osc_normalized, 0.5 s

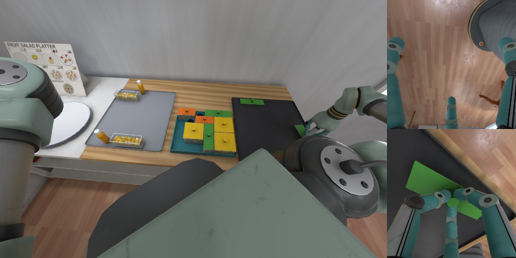R 90 -721 41, 0 0 -100, -90 44 0, 9, tips 0 -10 145, 11 6 145, -14 8 145. L 300 378 274, 0 0 -100, 0 -100 0, 142, tips 0 82 147, 71 -41 147, -71 -41 147. Base. Head -31 54. Camera 85 -41 589, 50 -30 -81, -52 -85 0

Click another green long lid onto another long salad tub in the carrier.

[0.283, 0.507, 0.168, 0.017, 0.004, 0.231, 0.89, 0.000, 0.000, 0.000, 0.000, 0.000, 0.000, 0.000, 0.000, 0.000, 0.000, 0.000, 0.000, 0.000, 0.000, 0.000, -1.00, 0.000, 0.000, 0.000, 0.000, 0.000, 0.000, 0.000, 0.000, 0.000, 0.000, 0.000, 0.000, 0.000, 0.000]
